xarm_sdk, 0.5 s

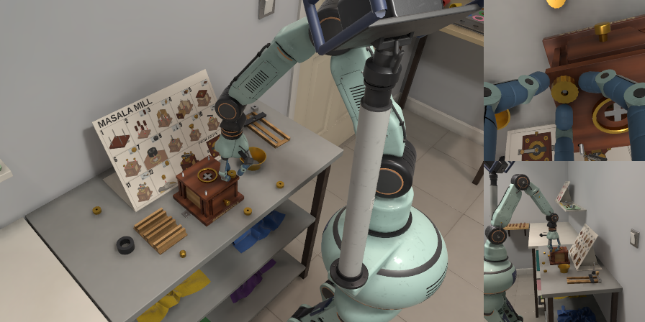R 371 163 120, 1 0 -100, 68 74 0, 32, tips 0 -24 146, 21 12 146, -21 12 147. Base. Camera -310 814 1049, 51 -52 -68, -70 -71 2
arm.set_servo_cartesian([371.3, 163.1, 119.8, 179.9, 0.3, 137.4])
arm.set_gripper_position(190)
arm.move_thumb(0.0, -24.3, 146.5)
arm.move_index(20.5, 12.0, 146.4)
arm.move_middle(-20.6, 11.6, 146.6)
base.move(0.0, 0.0, 0.0)

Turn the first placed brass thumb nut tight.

arm.set_servo_cartesian([370.7, 165.3, 119.9, 180.1, 0.2, 204.1])
arm.move_thumb(0.0, -24.4, 146.4)
arm.move_index(20.7, 12.0, 146.4)
arm.move_middle(-20.7, 11.7, 146.5)
